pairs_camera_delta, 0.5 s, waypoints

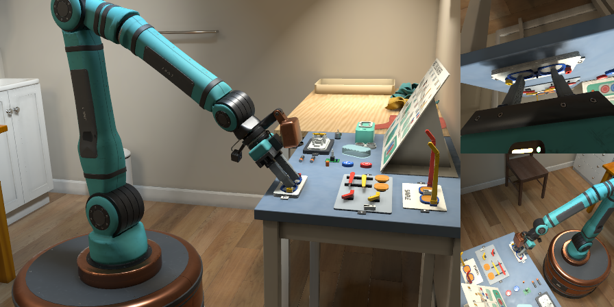R 152 64 1273, 64 76 0, 30 -26 92, 54. Camera 432, -3 -96 -27

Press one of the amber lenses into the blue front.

position x=+60 y=-36 z=-6 rotation rx=-0.2 ry=-7.4 rz=-2.0
